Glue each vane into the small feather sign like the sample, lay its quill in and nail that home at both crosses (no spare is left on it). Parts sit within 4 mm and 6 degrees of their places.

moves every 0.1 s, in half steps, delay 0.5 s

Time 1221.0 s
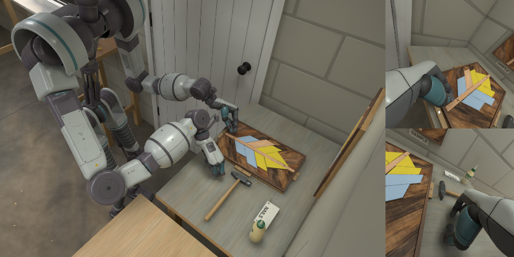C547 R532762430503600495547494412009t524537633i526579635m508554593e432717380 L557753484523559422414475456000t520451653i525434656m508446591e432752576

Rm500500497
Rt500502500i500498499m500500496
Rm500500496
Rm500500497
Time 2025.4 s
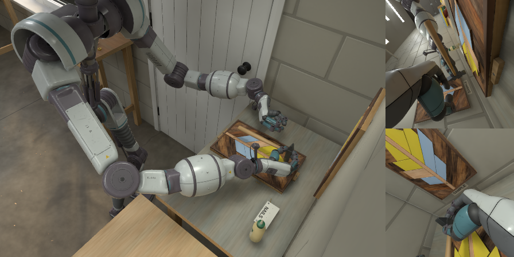C547 R609741433559517579576519438019t533536653i534573653m511579655e448706380 L611731467580513442557515581006t524461633i526423635m509446592e487738572

R503722489
R500592494 L504498499
R501370504t499537485m497480491e503442453
R500296506e511392424
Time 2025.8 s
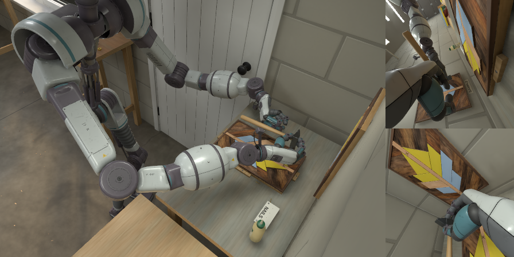C547 R609713433560518578575519437018t525538653i533573653m511579655e449693371 L611730467580513441557515581006t524461633i526423635m509446592e487738572

R498358509t503537485m497479491
R497508503
R501654496t505536485
R505722488
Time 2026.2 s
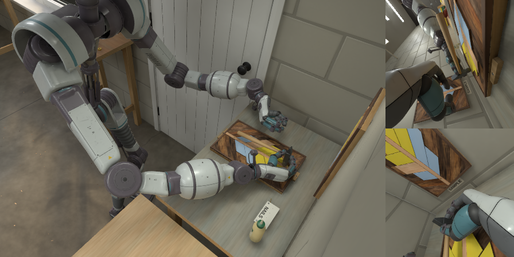C547 R609737432560518578576520437018t528537653i533573653m511578655e448702376 L612731468580513442557515581006t524461633i526423635m509446592e487738572

R500590494
R501370504t499537485e503440453
R500296508e510392422
R500356508t502537486
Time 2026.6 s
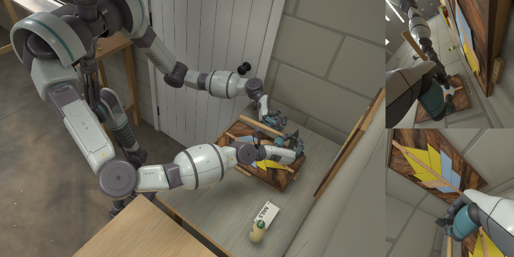C547 R609721433560519578575519437018t524537653i533572653m508579655e448698374 L611731468580513442557515581006t524461633i526423635m509446592e487738572

R497510503
R500652494t504537486
R502722487
R500590494
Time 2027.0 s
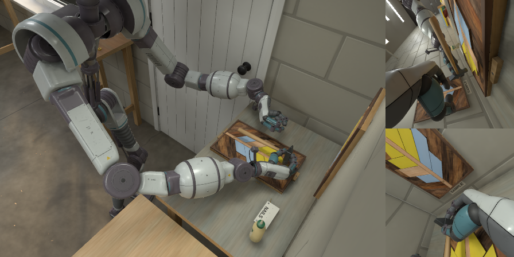C547 R610723433560517578575519437018t525537653i533572653m508578655e449695372 L612730467580513441557515581006t524461633i526423635m509446592e488738572

R502368506t498538485e503440453
R500294508t497538485e509392424
R500358508e512418450
R497510503t503537485e503494497
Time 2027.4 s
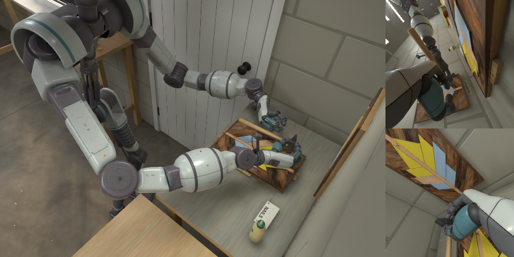C547 R609734433560519578576520438018t526537653i533572653m508578655e448705379 L612731468580513442557515581006t524461633i526423635m509446592e487738572

R500656494e493578548
R504718486
R500590494t504537485i498487495
R500370506t499538485m500480491e501444454
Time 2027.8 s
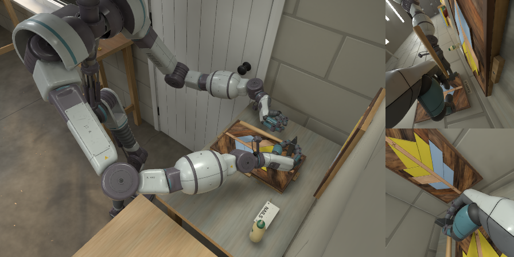C547 R609713433561517578575518437018t526537653i533572653m508578655e449691370 L612729467580512441557515581006t524461633i526423635m509446592e488738572

R498316507e506406429
R499428504t501537485e507456475
R496574499501498504500e497528520
R499602498t504537485e495552531
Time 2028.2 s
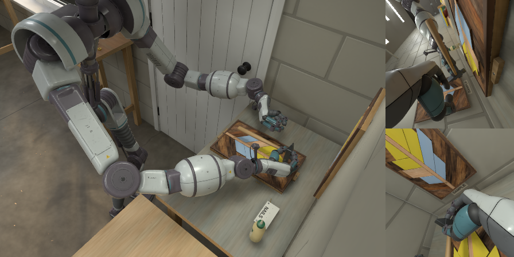C547 R610742433559517579576519438020t533535654i533572653m508578655e448705380 L612731467580513442557515581006t524461633i526423635m509446592e487738572

R507552494e499530523
R501530498e501514516
R494526500t506537485e499512511
R496512501e499506504
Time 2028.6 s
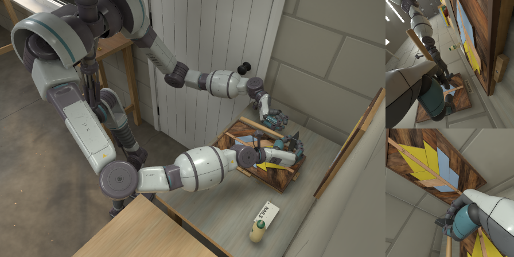C547 R608723433560519578575519437018t525537653i533572653m510578655e448698374 L611730468580513441557515581006t524461633i526423635m509446592e487738572

Re502498499
Rt507537485
hold
hold
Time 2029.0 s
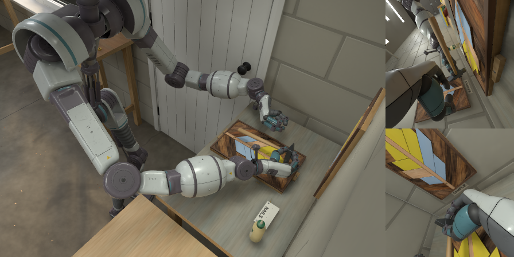C547 R609736432559518578576520438018t526537653i533572653m510578655e448703378 L612731467580513442557515581006t524461633i526423635m509446592e487738572

Rt507537485m497480491
hold
hold
R501480502503500497500t506537484i497486494m499482491
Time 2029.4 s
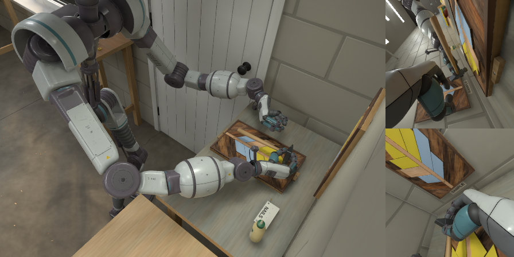C547 R609737432560518578576520438018t527537653i533572653m510578655e448704378 L612731467580513442557515581006t524461633i526423635m509446592e487738572

R503454503507498494500
R506430507510496491500
R506416507512496490500
R504428507512498490500
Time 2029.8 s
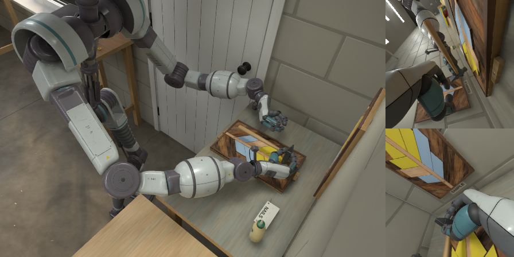C547 R609737432560518578576519438017t530537653i533573653m508576655e448703378 L612730467580513442557515581006t524461633i526423635m509446592e487738572

R504446505508498493500t503535486i499483494m500484493
R503472503505498496500
R502492499
R496578493
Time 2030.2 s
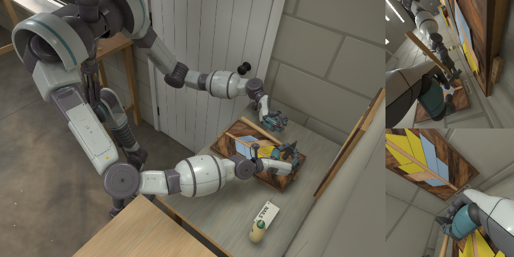C547 R610725433559511580578518440016t532538653i532574653m507575654e448701376 L612730467580513442557515581006t524461633i526423635m509446592e487738572

R493672483
R490714480e501580581
R496562495e496534530
R505386511t488536486i497487495m500485492
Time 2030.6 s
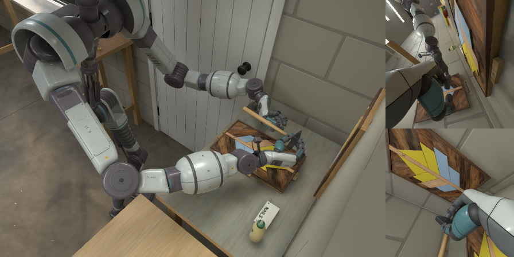C547 R611715434558504581580517442016t533538653i533574653m508575654e449701376 L612730467580513442557515581006t524461633i526423635m509446592e487738572

R508304519
R505346515
R497466505t495535486m499482491
R495606491
